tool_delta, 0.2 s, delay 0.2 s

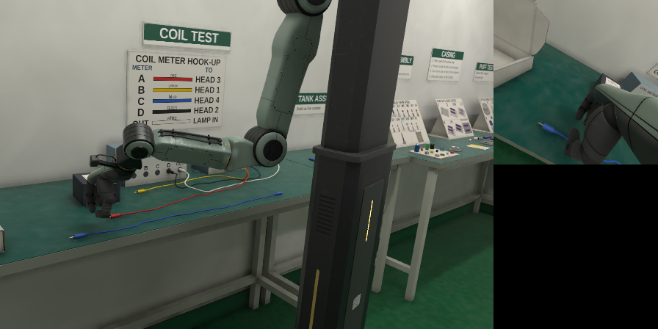R -362 460 1134, -12 99 -9, -63 -1 77, 10, tips 23 35 128, 24 77 130, 8 52 90, -13 49 79. Base. Camera 510, 2 25 97, 100 -8 0

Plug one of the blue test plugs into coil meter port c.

R508493515502501496499t500500500i500499500m500500499r500500500 B500500500
